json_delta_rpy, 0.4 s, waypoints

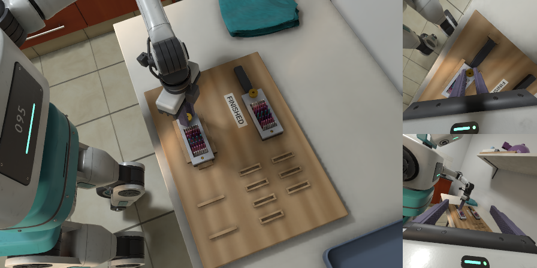R 290 -302 332, 26 96 -7, 93 -24 27, 128. L 404 134 61, 0 1 -100, 49 87 0, 23. Camera 486 -292 849, -6 43 -90, 99 -7 -10

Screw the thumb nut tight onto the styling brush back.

{"right": {"position": {"x": 0.2, "y": -0.2, "z": -0.1}, "rotation": {"roll": 0.0, "pitch": 0.0, "yaw": -0.1}}, "left": {"position": {"x": -0.2, "y": -1.0, "z": 0.0}, "rotation": {"roll": 0.0, "pitch": 0.0, "yaw": -0.5}, "grip": 0.29}}
